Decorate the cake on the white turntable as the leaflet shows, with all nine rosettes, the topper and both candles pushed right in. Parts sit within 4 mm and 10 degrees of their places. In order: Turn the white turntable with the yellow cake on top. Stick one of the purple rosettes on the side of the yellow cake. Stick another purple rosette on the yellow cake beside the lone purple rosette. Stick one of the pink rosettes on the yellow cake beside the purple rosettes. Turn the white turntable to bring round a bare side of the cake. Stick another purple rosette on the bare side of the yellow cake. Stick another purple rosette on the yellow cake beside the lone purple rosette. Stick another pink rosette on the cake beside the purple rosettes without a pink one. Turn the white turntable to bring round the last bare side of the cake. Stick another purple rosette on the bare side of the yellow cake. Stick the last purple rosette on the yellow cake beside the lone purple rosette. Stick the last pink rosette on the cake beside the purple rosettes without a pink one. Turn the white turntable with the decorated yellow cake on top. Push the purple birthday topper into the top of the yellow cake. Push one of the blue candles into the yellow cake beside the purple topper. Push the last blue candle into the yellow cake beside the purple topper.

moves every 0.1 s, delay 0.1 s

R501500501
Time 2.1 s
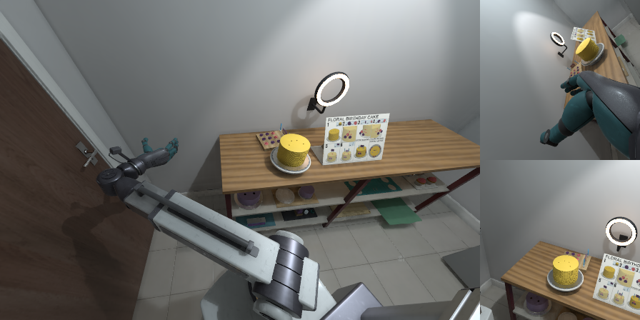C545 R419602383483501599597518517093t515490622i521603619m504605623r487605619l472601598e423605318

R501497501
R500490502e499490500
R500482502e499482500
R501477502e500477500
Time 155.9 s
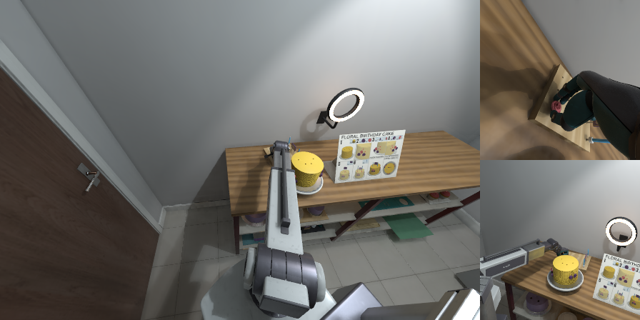C545 R560690445526597504484500599020t515530622i524564623m506566622r492528566l483531558e549637391

R499486501
R500480501500500502500
R502476499501501506500
R508467495503503512500
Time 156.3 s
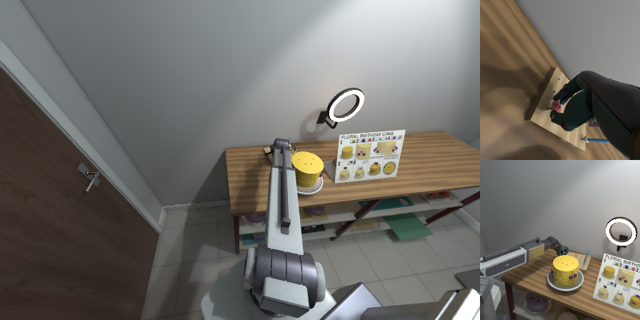C545 R560685445525597504484500599020t515530622i524564623m506566623r492528564l483531557e550633391

R516458492504504517500t501511497
R524452488504504520500
R531450484505504522500
R536453481505505522500i499493498m500494498
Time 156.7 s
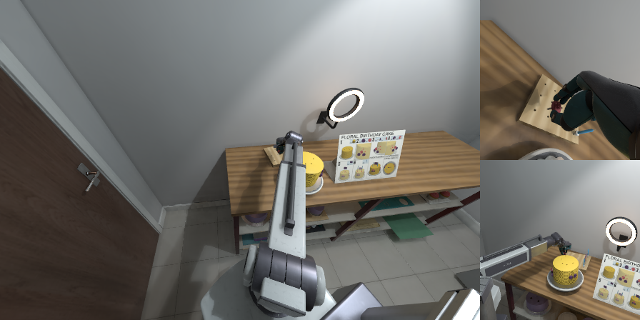C545 R566666442499600510489490599020t515530622i524564623m506566623r492528564l483531557e568618385

R541456478505505522500
R545461476504505522500
R549466474504505523500
R551473472505505523500
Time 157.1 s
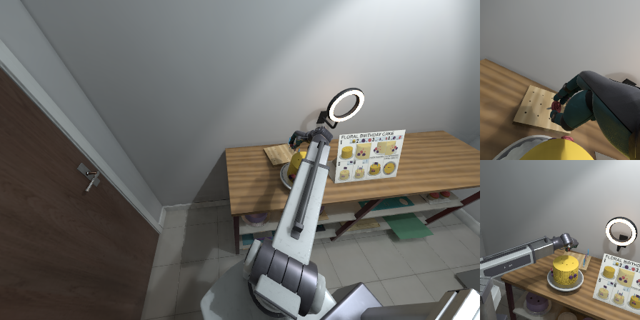C545 R580649432473595517501482598020t515530622i524563623m507566623r492528564l483531557e584610375

R553480470505504522500
R553488469504504522500
R553495467504505523500
R552504464505505523500
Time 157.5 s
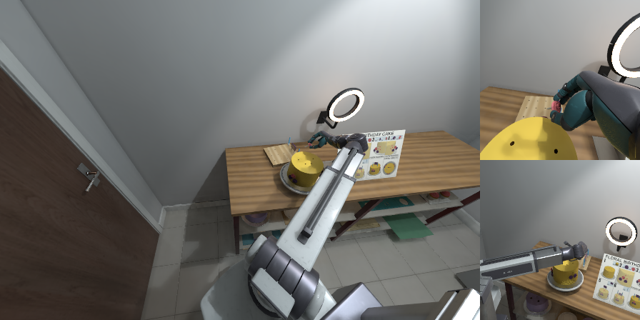C545 R601639419446580527514477596020t515530622i524563623m507566623r492528564l483531557e610610361

R549513462505505522500
R543524459505505523500
R533532459504504523500
R520538462504504522500
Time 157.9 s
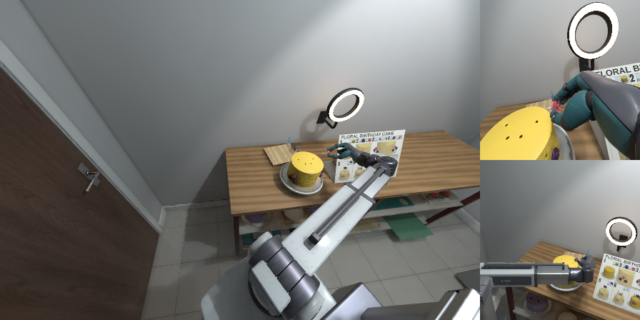C545 R621643403426555537529476593020t515530622i524563623m507566623r492528564l483531557e631625344

R506539467504504520500
R495533476503504517500
R489522486502503513500
R490512494501501509500
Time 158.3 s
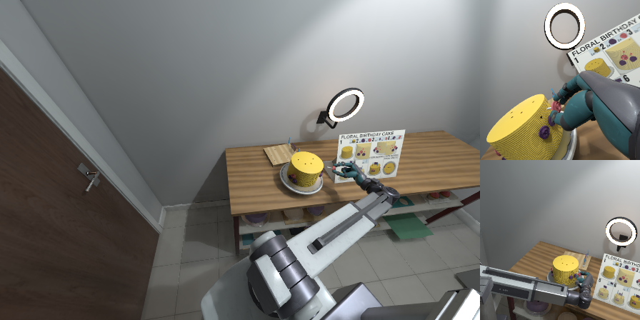C545 R625658389416528545541480589020t515530622i524563623m507566623r492528564l483531557e635647330

R493505499501500505500
hold
Rt502511497i499495499m499495498
hold
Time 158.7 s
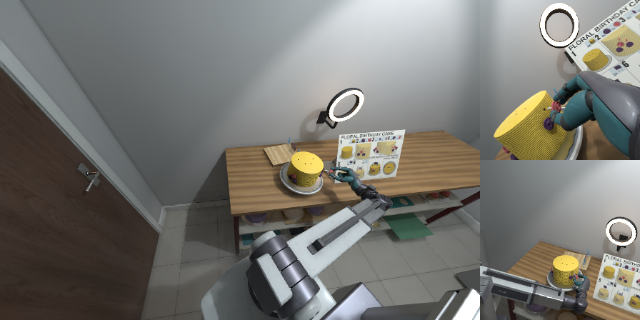C545 R622661387414520547544483588020t515530622i524563623m507566623r492528564l483531557e632653328

hold
hold
hold
R498499501
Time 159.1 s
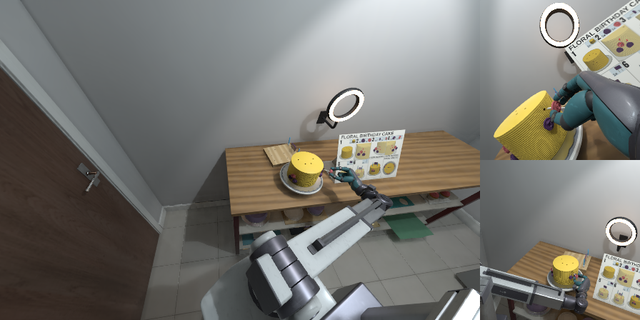C545 R622661387414520547544483588020t516530622i524564623m506566622r492528564l483531557e632653328

hold
hold
hold
Rt500511497i499494499
hold
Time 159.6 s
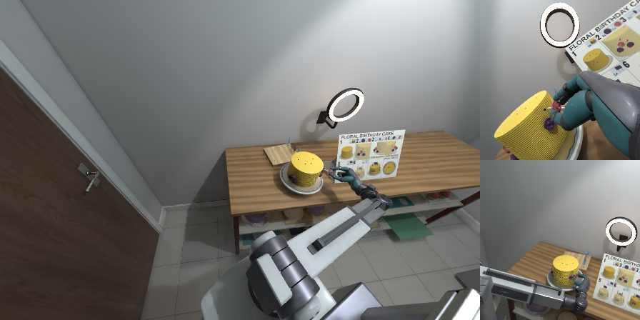C545 R622661387414520547544483588020t516530622i524564623m506566622r492528564l483531557e632653329

hold
R498500501
R496500502499500499500
R495500503
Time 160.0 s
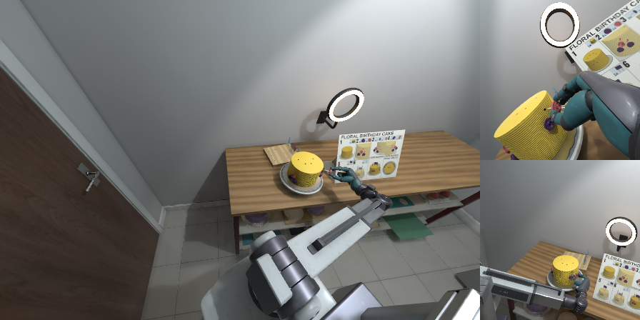C545 R622661387414520547544483588020t515530622i524563623m506566622r492528564l483531557e632653329

R495499503
R496500502
R497500501
R497500501
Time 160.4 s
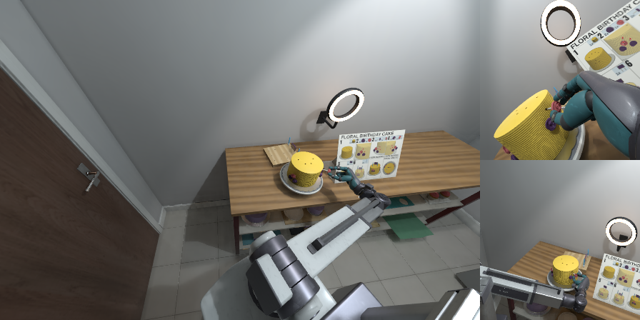C545 R620661388414521547544483588020t515530622i524563623m506566622r492528564l483531557e630652329

R497499502
R497499502
hold
R497500501
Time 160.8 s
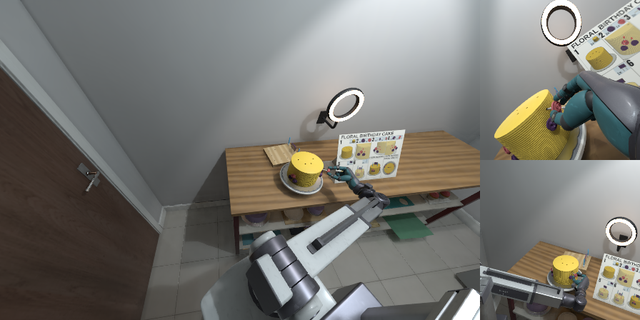C545 R620661389414521547544483588020t515530622i524563623m506566622r492528564l483531557e630652330

R496500502
R495500502
R495500503
R494499503
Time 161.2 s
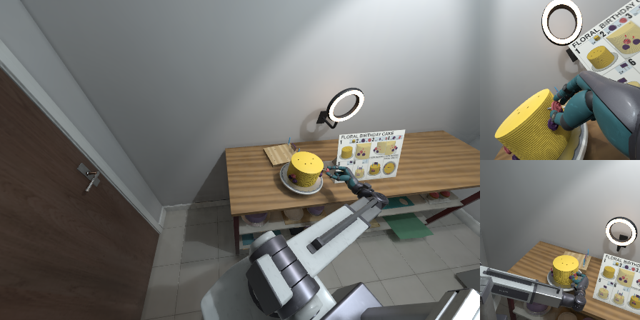C545 R618661389414521547544483588020t515530622i524563623m506566622r492528564l483531557e628652330

R494499503t499511497
R494500503
R494500503
R494500503
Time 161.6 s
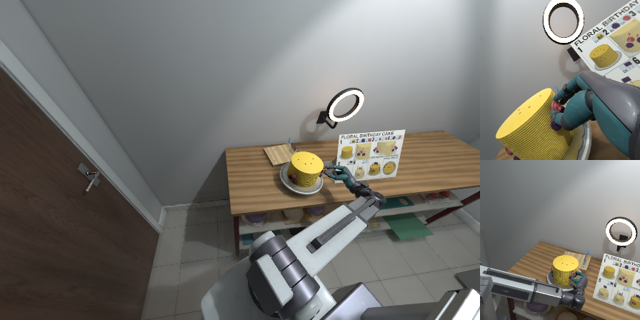C545 R616661390414521547544483588020t514530622i524563623m506566622r492528564l483531557e627652331

R494500503
R495500502
R495500502
R500500500
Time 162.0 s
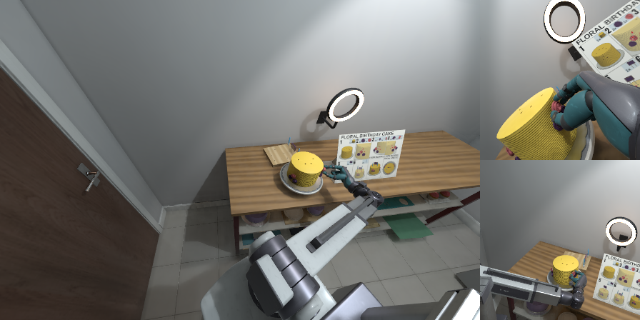C545 R615661391414521547544483588020t514530622i524563623m506566622r492528564l483531557e625652331

hold
Rt501511497
hold
hold
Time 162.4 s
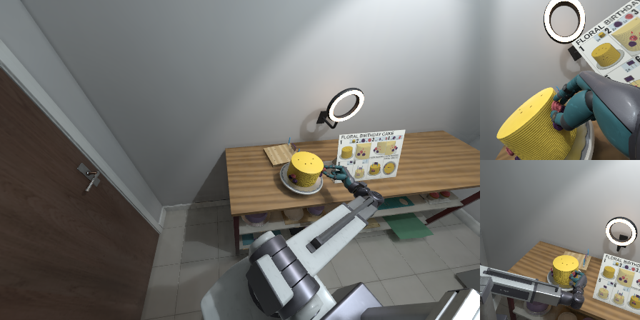C545 R615661391414521547544483588020t514530622i524563623m506566623r492528564l483531557e625652331

hold
R499500501
R498500501500500499500
R497500501
R496500502
R496500502
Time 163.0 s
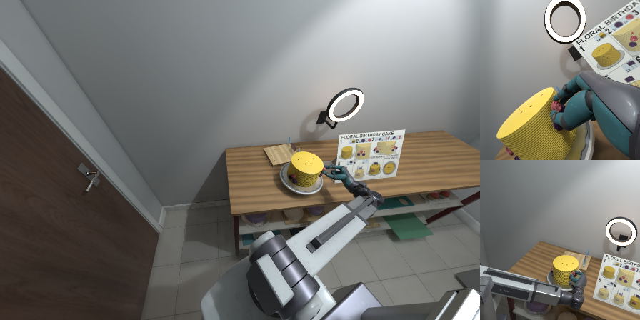C545 R615661391414522547544482588020t514530622i524563623m506566622r492528564l483531557e625652331

R496500502
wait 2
R498500501
hold
R499500501
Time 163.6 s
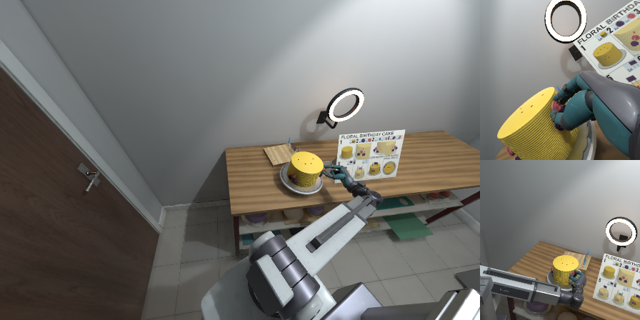C545 R614661391414521547544483588020t514530622i524563623m506566622r492528564l483531557e624652332

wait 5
Rt501509497i500495499m500496499
Rt501503499i500498500m500499500r500500499
R498500501t500499500i500501500m500501500r500500501
Rr499500500
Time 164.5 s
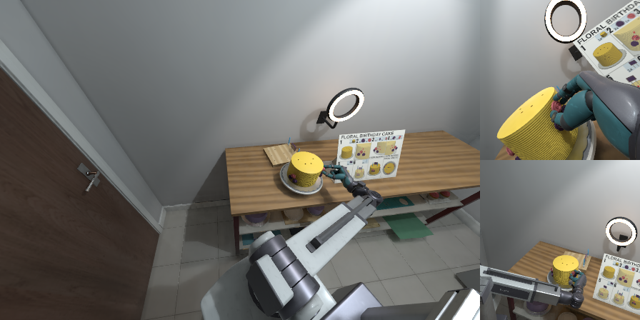C545 R614661391414522547544483588021t515529622i524564623m506567623r492528565l483531557e624652332

Rt499499500i499501500m500501500r500500499
Ri500502500m500501500r500500499
Rt500497500i500505500m500503500
Rt500497500i500506500
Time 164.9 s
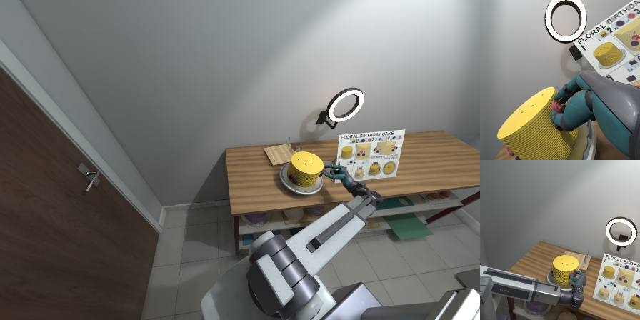C545 R614661391414522547544483588024t514528622i524566623m506568623r492528565l483531557e624652332

Ri500504499m500501500
Rm500499500r500500503l500500502
Ri500499500r499501506l500500508
Rt501500500l500500506
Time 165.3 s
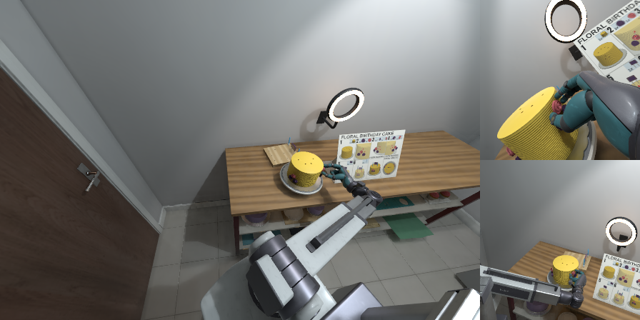C545 R614661391414522547544483588029t514525622i524570622m506569623r492528566l483531558e624652332

Rr499502508l500501509
Rr500502506l500501506
Rt500501500l500501505
R500500500t500499500i500501500m501501500r500501502
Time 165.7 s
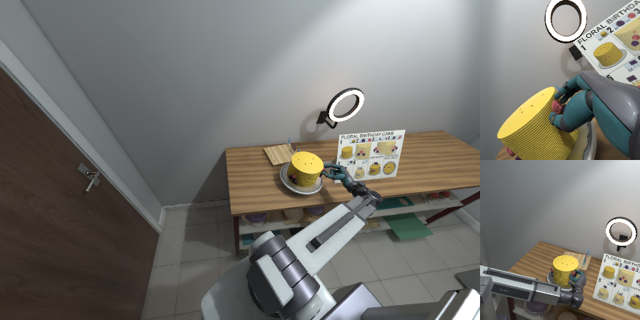C545 R614661391414522547544483588029t515525622i524569623m506569623r492531576l482531567e624652332

R505500498t500497500i500504500m501504500l500501502
R511499495499500499500l500501502
R511492494495500494500l500501502
R507484494490501489500t500499500
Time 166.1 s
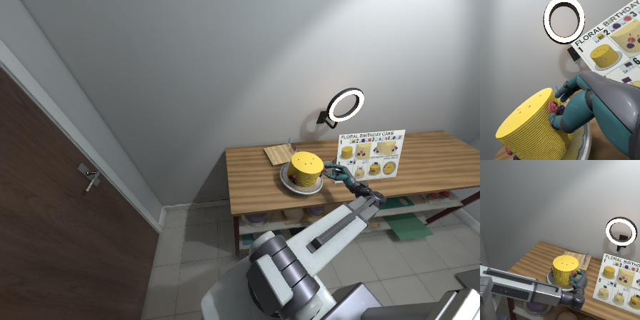C545 R617661390414523546543483589035t515523622i524573623m507573623r492531578l482532569e626652331

R494474497486502485500
R481466502483503482500
R469462507480503480500
R462464510480503479500
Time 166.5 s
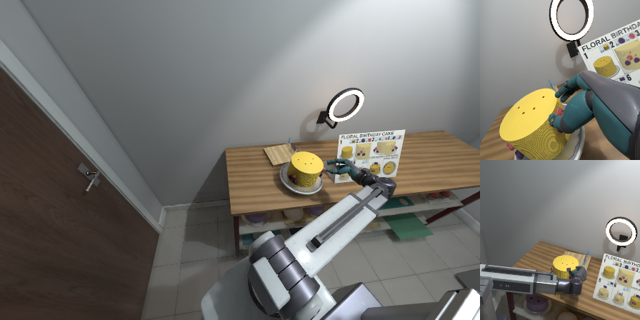C545 R613650389425552540544493590035t515523622i524573623m507573623r491531578l482532570e621631330

R455468514480503479500
R450474516480503479500
R447482518480503479500
R445489519481503479500
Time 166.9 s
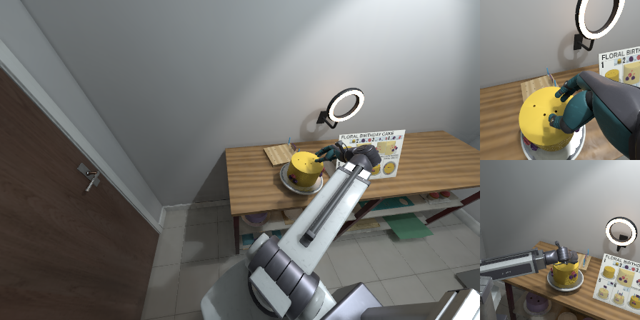C545 R593638395450584520549508587035t515523622i524573623m507573623r491531578l482532570e589600342

R444497520480503479500
R443506519480503479500
R446515516480503479500
R449522513480502479500
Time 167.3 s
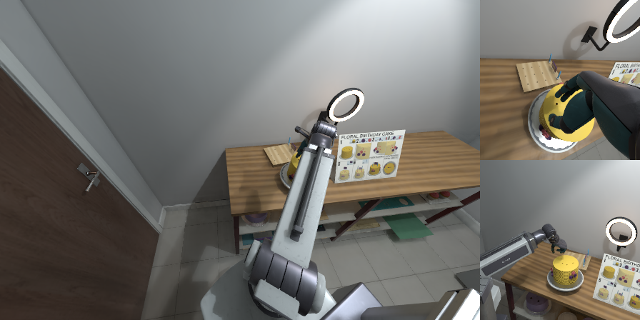C545 R573639402475597498556516581035t515523622i524573623m507573623r491531578l482532570e567594354

R455530508480503479500
R461537502480503479500
R470543494480503479500
R480548488479503479500
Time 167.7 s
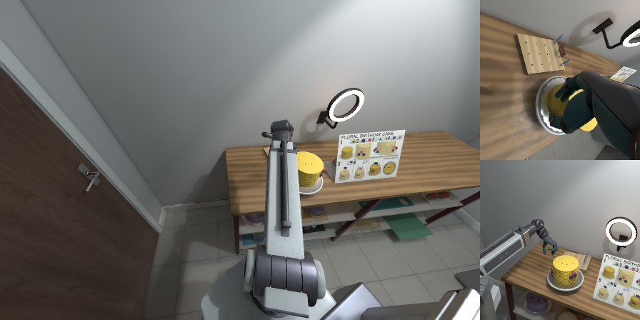C545 R557654404504595470564521574035t515523622i524573623m507573623r491531578l482532570e540602371

R493548485480502481500
R503547484482502483500
R509540488486502486500
R511530494490502490500
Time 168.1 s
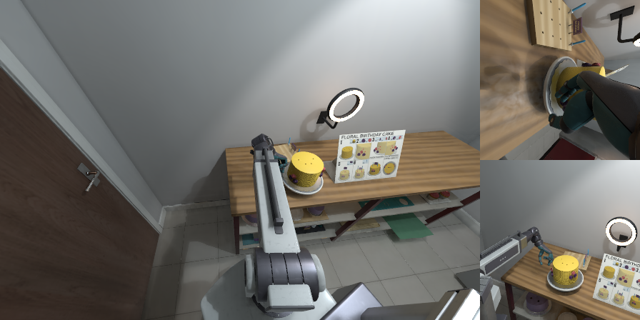C545 R556675396528578444574520565035t515522622i524573623m507573623r491531578l482532570e524627380

R508520498494501494500
R505513500497500497500
R502506501498500498500
R501502501
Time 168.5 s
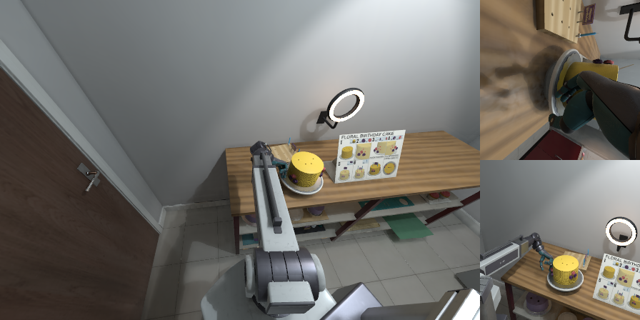C545 R559681396532572438576519562035t515522622i524573623m507573623r491531578l482532570e524634382

hold
hold
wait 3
R500501501
hold
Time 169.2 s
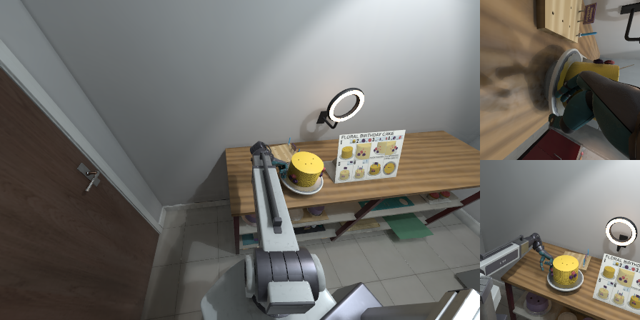C545 R559681396533572438576519562035t515522622i524573623m507573623r491531578l482532570e524634382

hold
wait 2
R500502501
R500504501
R500504500
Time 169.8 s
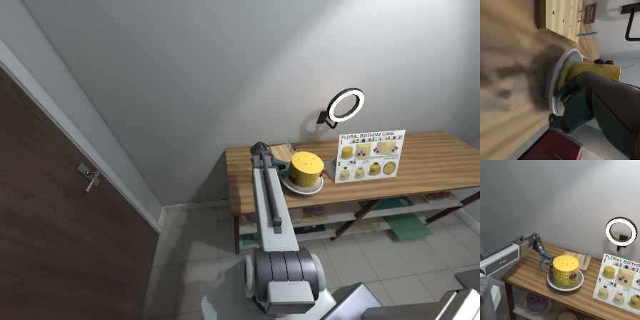C545 R559682396533572438576519562035t515522622i524573623m507573623r491531578l482532570e524635383

R500500501
R499499501
Ri501501500
hold
hold
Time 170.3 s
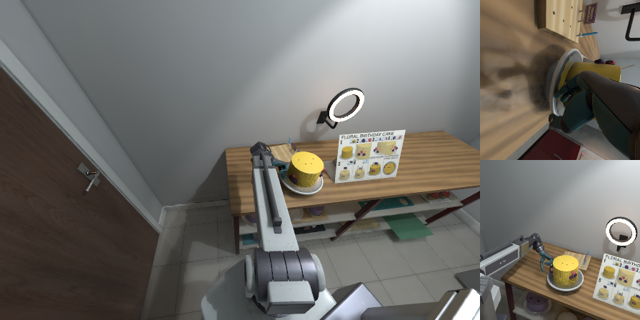C545 R559682396533572438576519562036t515522622i524573623m507573623r491531578l482532570e524635382

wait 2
R499502506500501501500
R499503512500503501500
R499503519500505500500
R500502525500507500500
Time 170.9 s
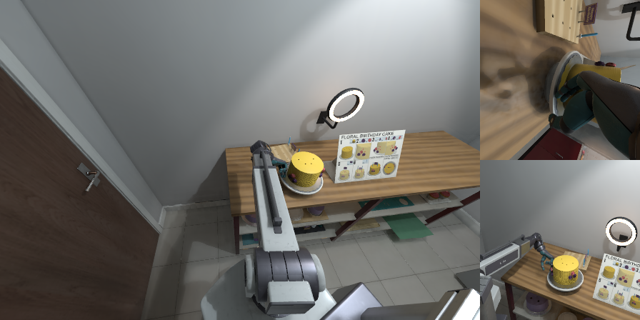C545 R558681399529572437579519558034t515522622i523571623m507573623r491531578l482532570e524634387

R503501530500508501500
R506501533500509501500
R510502534500510500500i501503501
R514502533500510500500i501504501
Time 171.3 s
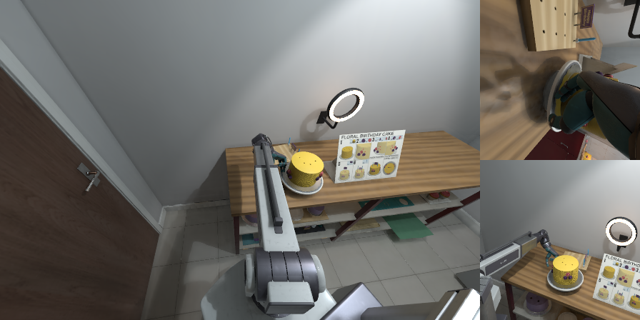C545 R561682413521572434585520549034t515522622i523570623m507573623r491531578l482532570e528635405

R518501531500509500500i502505500
R521501529500509500500i502507500
R525502526500510500500i502507500
R527502523500510500500i502507500
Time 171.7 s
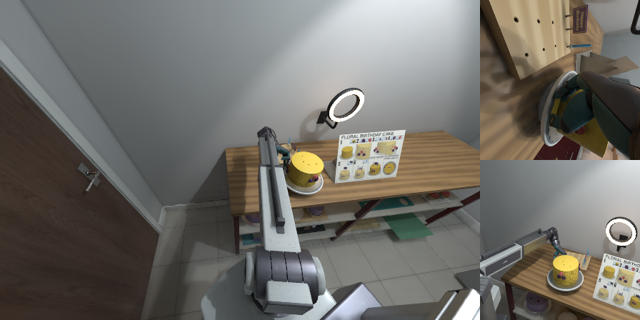C545 R569682425512572432591520536034t515522622i523571623m507573623r491531578l482532570e537636422

R527502518500509500500
R525502513500508500500i502507501
R522502510500507500500
R518502506500505501500
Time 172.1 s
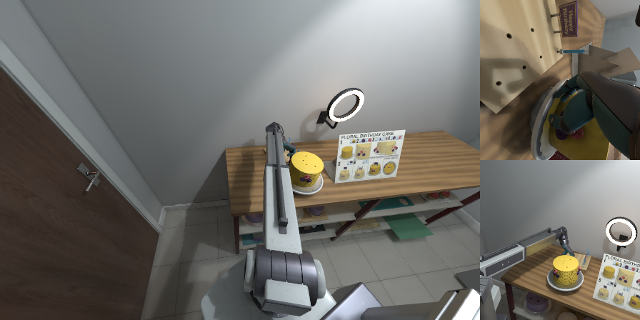C545 R579681429502572431595519523036t515522622i524574623m507573623r491531578l482532570e548635430

R513502504500503501500
R509502502499503500500
R505502501
Ri502503500
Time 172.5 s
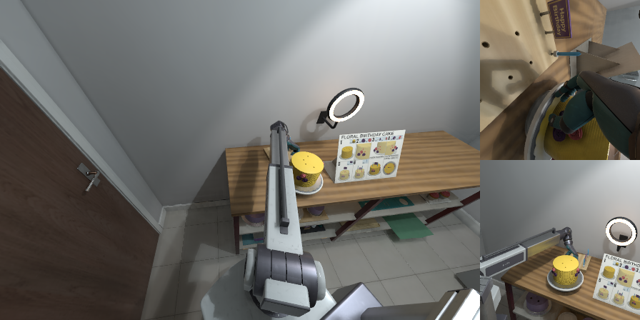C545 R583681432500572430596520521036t515522622i524575623m507573623r491531578l482532570e553636433

hold
Ri501502500
hold
R499497502500498501500
R496491504500496501500i501501500
R484488506500491500500i500499500
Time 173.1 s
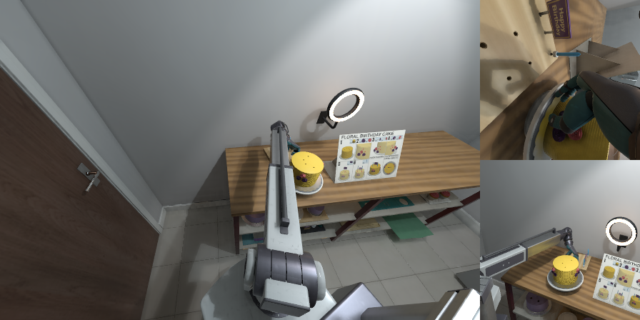C545 R583680432501572430595520522037t515522622i525576623m507573623r491531578l482532570e552634433

R470490506500485500500i499497500
R457494494500479500500
R451498478500475500500
R455501461501474500500
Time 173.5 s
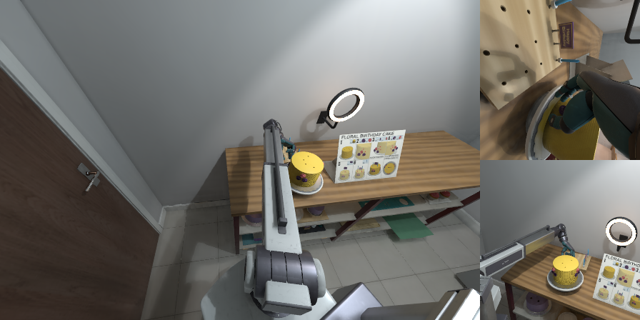C545 R570677431518572433587520545036t515522622i524573623m507573623r491531578l482532570e533632422

R465503449501474500500
R479504446500476501500
R490504448500479501500
R499505459500484500500
